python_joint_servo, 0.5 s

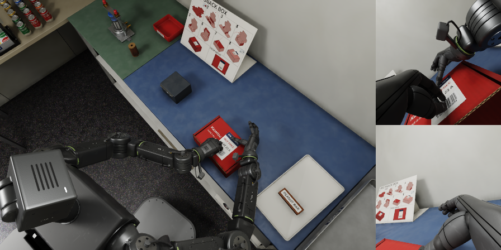R joints 39 39 -56 70 7 10 106, 654 -172 945, 37 82 -43, 92 -25 32, 81, tips 22 -12 103, 18 89 104, 4 89 106, -10 90 102, -24 88 86. L joints 40 2 -72 90 -14 -68 65, 522 -136 939, 39 -12 -91, -88 25 -41, 1, tips 13 -35 104, 18 -48 106, 3 -48 105, -10 -48 102, -23 -50 91. Torso joints 801. Base. Camera 223 -360 1979, 27 35 -90, 61 -78 -12
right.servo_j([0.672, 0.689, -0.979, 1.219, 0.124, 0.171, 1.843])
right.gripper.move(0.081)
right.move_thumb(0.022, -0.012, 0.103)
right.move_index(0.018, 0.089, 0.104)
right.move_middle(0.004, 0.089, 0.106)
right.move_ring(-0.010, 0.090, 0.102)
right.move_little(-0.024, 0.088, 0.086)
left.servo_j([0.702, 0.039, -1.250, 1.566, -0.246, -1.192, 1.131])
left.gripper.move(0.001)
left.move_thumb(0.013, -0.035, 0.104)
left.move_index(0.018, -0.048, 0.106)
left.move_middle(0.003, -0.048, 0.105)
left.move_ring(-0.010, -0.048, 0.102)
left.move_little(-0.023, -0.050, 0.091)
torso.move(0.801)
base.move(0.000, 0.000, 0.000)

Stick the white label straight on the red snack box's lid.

right.servo_j([0.691, 0.754, -0.972, 1.338, 0.137, 0.098, 1.841])
right.move_thumb(-0.003, -0.006, 0.102)
right.move_middle(0.004, 0.089, 0.105)
left.servo_j([0.717, 0.045, -1.220, 1.675, -0.210, -1.293, 1.074])
left.gripper.move(0.007)
left.move_thumb(0.013, -0.029, 0.105)
left.move_middle(0.003, -0.048, 0.106)
